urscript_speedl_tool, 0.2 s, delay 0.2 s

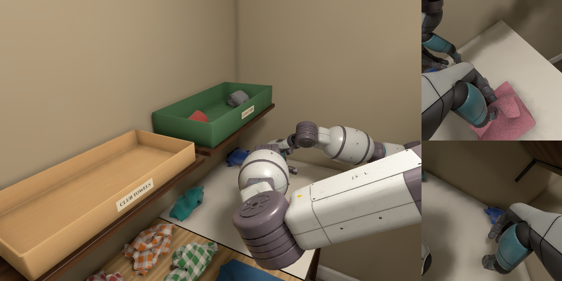R 259 637 1100, -3 98 19, -64 -17 75, 40, tips 22 28 153, 30 88 154, 5 89 154. L 236 685 905, -7 99 -13, -47 -15 -87, 8, tips 21 -45 151, 30 -73 154, 6 -74 153. Base. Camera 1518, -2 41 91, 100 5 0

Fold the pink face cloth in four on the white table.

speedl(in_tool([0.000, 0.000, 0.000, 0.00, 0.00, 0.00]), a=5) # right
rq_move(169) # right
set_thumb([0.000, 0.000, 0.000]) # right
set_index([0.000, 0.000, 0.000]) # right
set_middle([0.000, 0.000, 0.000]) # right
speedl(in_tool([-0.001, -0.010, 0.007, -0.05, -0.01, 0.01]), a=5) # left
rq_move(254) # left
set_thumb([0.000, 0.000, 0.000]) # left
set_index([0.000, 0.000, 0.000]) # left
set_middle([0.000, 0.000, 0.000]) # left
set_base([0.000, 0.000, 0.00])
